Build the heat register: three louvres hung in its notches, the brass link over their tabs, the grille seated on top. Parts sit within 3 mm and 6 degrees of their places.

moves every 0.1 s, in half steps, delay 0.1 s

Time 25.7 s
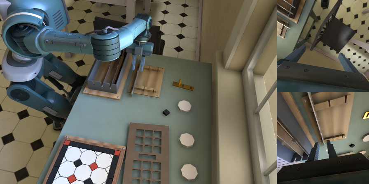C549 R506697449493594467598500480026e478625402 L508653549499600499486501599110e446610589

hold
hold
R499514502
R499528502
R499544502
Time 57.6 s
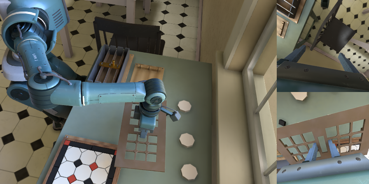C549 R509689366491600499489498401036e439630358 L508653549499600500486500599110e446609589

R461492605502502501500e490494497
R461492605501502498500
R460492606501502498500
R462492608503502499500
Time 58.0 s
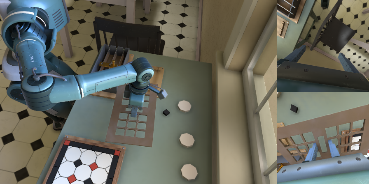C549 R501689387492600499487498401036e437629357 L508653549499600500486500599110e446609589

R462492608503502499500
R460492606
R460492606501502498500e539476525
R460494606e544468531
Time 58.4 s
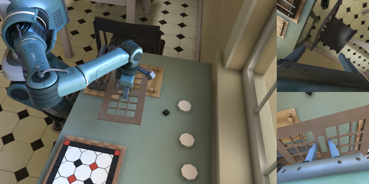C549 R493689409493600500484499401036e441628359 L508653549499600500486500599110e446609589

R460492606501502498500
R460492606
R462494608501502498500
R462494608500502500500
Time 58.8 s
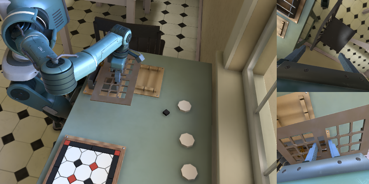C549 R485689431495600500482499402036e451622367 L508653549499600500486500599110e446609589

R461494605500502500500e565470571
R462498599503502499500e559474577
R467504587503502499500e550480572
R478512561e536488554
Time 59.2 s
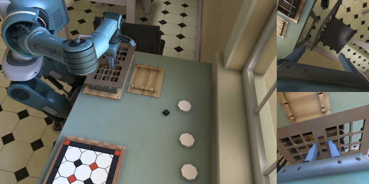C549 R477689453496600500480499402036e464616381 L508653549499600499486500599110e446609589

R488514532
R496508511
R499498506
hold
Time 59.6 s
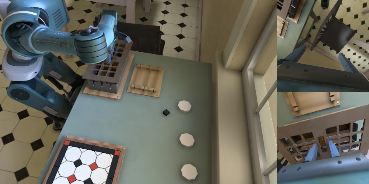C549 R474693461496600501480500402036e469615389 L508653549499600499486500599110e446609589

hold
hold
R502498501
R505504503502502501500
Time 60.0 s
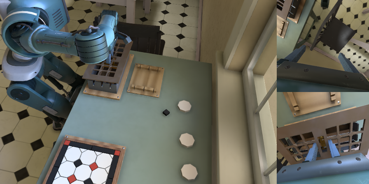C549 R474693462496600501480500402036e470615389 L508653549499600499486500599110e446609589

R503512502
R502514501
R499512502
R499510502
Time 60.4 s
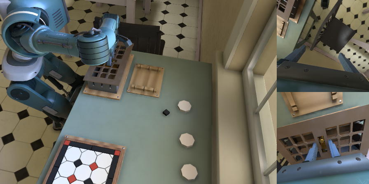C549 R474697462495600502479501402036e470617389 L508653549499600499486500599110e446609589

R495504501499500502500
R493498500
R495500501501498505500
R499504502502500508500
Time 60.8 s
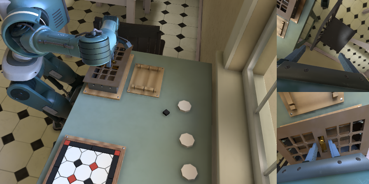C549 R474699462494600501479500402036e471618390 L508653549499600499486500599110e446609589

R502504501503502507500
R503506499
hold
hold
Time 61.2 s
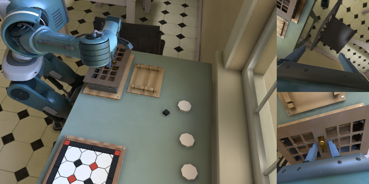C549 R473700462490600502480500402036e472620390 L507653549500600499486501599110e446609589

hold
hold
R503508499502500501510
R502504501502500501512
R498500499
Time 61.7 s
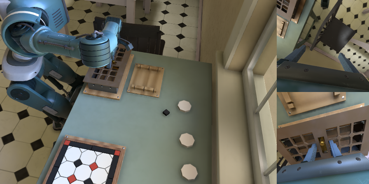C549 R474701462490599502480500402046e472620390 L508653549499600499486501599110e446609589

R498494499
R498484499
R500470500
R500442500
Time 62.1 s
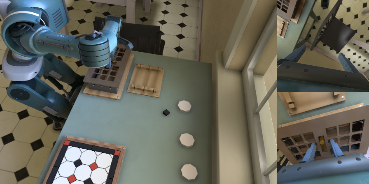C549 R474698462490599503480501402048e471620389 L508653549499600499486501599110e446609589

R500418500e481458493
R498406499
R498408499
R500430500
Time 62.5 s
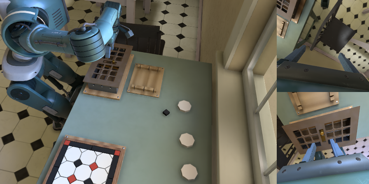C549 R474681462490599503479501402048e467612387 L508653549499600499486501599110e446609589

R500456500
R500482500
R500494500
hold
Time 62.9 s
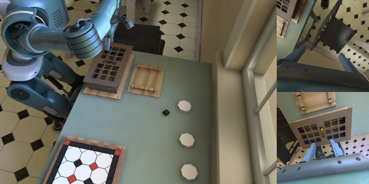C549 R474673462490599503479501402048e465609387 L508653549499600499486500599110e446609589

hold
hold
hold
hold
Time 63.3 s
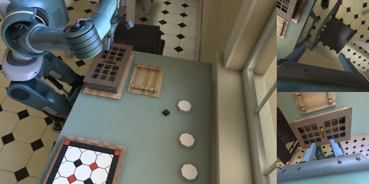C549 R474673462490599503479501402048e465609387 L508653549499600499486501599110e446609589

hold
hold
hold
hold
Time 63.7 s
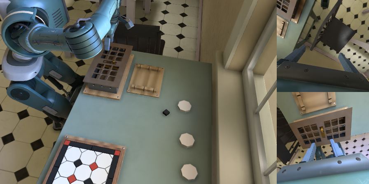C549 R474673462490599503479501402048e465609387 L508653549499600499486501599110e446609589

done
